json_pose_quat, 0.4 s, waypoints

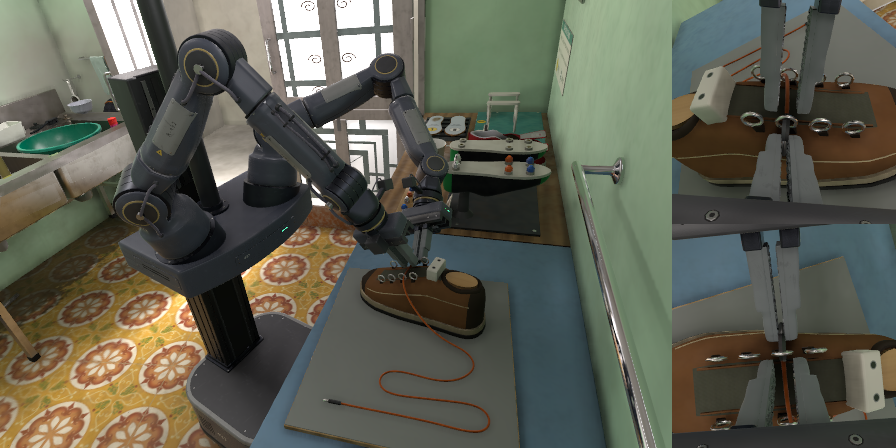R 540 56 125, 40 34 -85, 90 2 43, 15. L 548 99 107, 26 -82 -51, -90 -2 -43, 5. Base. Camera 877 -568 672, -54 65 -53, 80 58 -11
{"right": {"position": [0.540, 0.056, 0.125], "rotation": [0.033, 0.646, 0.713, 0.272], "gripper": 0.015}, "left": {"position": [0.548, 0.099, 0.107], "rotation": [0.177, 0.546, -0.677, 0.461], "gripper": 0.005}, "base": [0.000, 0.000, 0.000]}

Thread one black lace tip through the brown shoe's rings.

{"right": {"position": [0.528, 0.056, 0.149], "rotation": [0.034, 0.647, 0.711, 0.273]}, "left": {"position": [0.550, 0.149, 0.124], "rotation": [0.168, 0.607, -0.630, 0.455], "gripper": 0.000}}
